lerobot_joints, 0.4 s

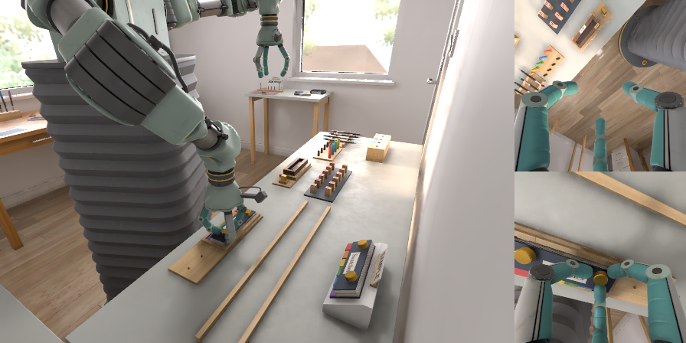R joints 67 45 -120 114 -148 68 10, 334 -235 28, 0 0 -100, -55 -83 0, 25, tips 0 -21 133, 18 10 133, -18 10 133. L joints 106 59 -101 123 -116 106 -99, 405 282 355, 1 0 -100, -62 -78 0, 75, tips 0 46 146, 39 -23 146, -39 -23 146. Torso joints 485. Base. Camera 485 -775 460, -12 90 -43, 99 12 -3
{"right_j1.pos": 67.1, "right_j2.pos": 45.3, "right_j3.pos": -120.2, "right_j4.pos": 114.1, "right_j5.pos": -148.2, "right_j6.pos": 68.3, "right_j7.pos": 10.1, "right_grip.pos": 18, "right_thumb_x.pos": 0.0, "right_thumb_y.pos": -20.8, "right_thumb_z.pos": 132.5, "right_index_x.pos": 17.5, "right_index_y.pos": 9.9, "right_index_z.pos": 132.9, "right_middle_x.pos": -17.7, "right_middle_y.pos": 10.0, "right_middle_z.pos": 132.6, "left_j1.pos": 105.5, "left_j2.pos": 59.1, "left_j3.pos": -101.4, "left_j4.pos": 123.2, "left_j5.pos": -116.2, "left_j6.pos": 105.7, "left_j7.pos": -98.9, "left_grip.pos": 53, "left_thumb_x.pos": 0.0, "left_thumb_y.pos": 45.6, "left_thumb_z.pos": 146.3, "left_index_x.pos": 39.4, "left_index_y.pos": -22.7, "left_index_z.pos": 146.3, "left_middle_x.pos": -39.5, "left_middle_y.pos": -22.8, "left_middle_z.pos": 146.2, "t1.pos": 485.0, "forward.pos": 0.0, "left.pos": 0.0, "turn_left.pos": 0.0}

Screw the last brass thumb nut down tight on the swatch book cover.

{"right_j1.pos": 65.8, "right_j2.pos": 46.0, "right_j3.pos": -118.6, "right_j4.pos": 114.2, "right_j5.pos": -148.5, "right_j6.pos": 69.2, "right_j7.pos": 14.1, "right_grip.pos": 1, "right_thumb_x.pos": 0.0, "right_thumb_y.pos": -13.5, "right_thumb_z.pos": 132.6, "right_index_x.pos": 12.5, "right_index_y.pos": 6.9, "right_index_z.pos": 132.9, "right_middle_x.pos": -10.7, "right_middle_y.pos": 6.9, "right_middle_z.pos": 132.8, "left_j1.pos": 105.5, "left_j2.pos": 59.1, "left_j3.pos": -101.4, "left_j4.pos": 123.2, "left_j5.pos": -116.2, "left_j6.pos": 105.7, "left_j7.pos": -98.9, "left_grip.pos": 53, "left_thumb_x.pos": 0.0, "left_thumb_y.pos": 46.0, "left_thumb_z.pos": 146.3, "left_index_x.pos": 40.0, "left_index_y.pos": -22.9, "left_index_z.pos": 146.3, "left_middle_x.pos": -40.1, "left_middle_y.pos": -22.9, "left_middle_z.pos": 146.3, "t1.pos": 485.0, "forward.pos": 0.0, "left.pos": 0.1, "turn_left.pos": 0.0}
